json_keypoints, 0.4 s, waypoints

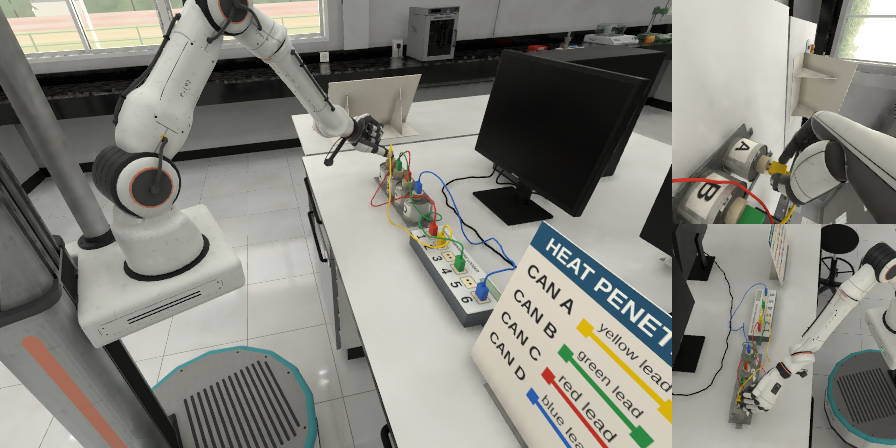R 806 184 121, 77 -36 -52, 38 92 -8, 7, tips 23 48 176, 22 88 178, 9 64 89, -14 61 79, -31 59 72. Camera 75 -687 590, 42 71 -56, 85 -53 -4
{"arm": {"points": [713.5, 227.3, 183.2, 801.2, 171.6, 121.7, 811.2, 196.2, 119.4], "thumb": [22.8, 48.1, 176.3], "index": [22.1, 88.2, 178.1], "middle": [8.8, 63.7, 89.3], "ring": [-14.3, 61.2, 79.4], "little": [-31.4, 59.3, 72.2]}}

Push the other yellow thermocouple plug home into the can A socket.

{"arm": {"points": [713.5, 225.1, 182.0, 802.2, 172.1, 120.1, 809.8, 190.7, 118.3], "thumb": [24.2, 64.6, 171.3], "index": [24.7, 70.4, 173.2], "middle": [9.4, 63.5, 89.2], "ring": [-14.7, 61.1, 79.3], "little": [-30.8, 59.2, 72.1]}}
